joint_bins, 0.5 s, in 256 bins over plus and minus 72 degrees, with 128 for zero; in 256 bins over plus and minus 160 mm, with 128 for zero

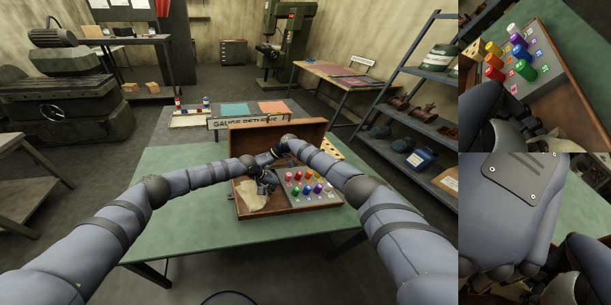R joints 66 25 -74 49 108 -71 -81, 620 -149 88, 0 0 -100, -5 100 0, 1, tips 16 33 125, 21 49 125, 4 49 125, -12 47 121, -28 49 109. L joints 65 1 -85 66 75 -46 -16, 523 -173 88, 1 -2 -100, -22 97 -2, 1, tips 14 -33 125, 21 -48 125, 3 -50 126, -13 -47 121, -28 -49 109. Torso joints 823. Base. Head 0 42. Camera 134 -1 682, 74 0 -67, 0 -100 0

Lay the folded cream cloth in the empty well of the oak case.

123 122 132 102 130 124 105 0 128 128 128 128 128 128 128 128 128 128 128 128 128 128 128 116 114 133 101 136 142 103 0 128 128 128 128 128 128 128 128 128 128 128 128 128 128 128 128 128 128 128 128 128
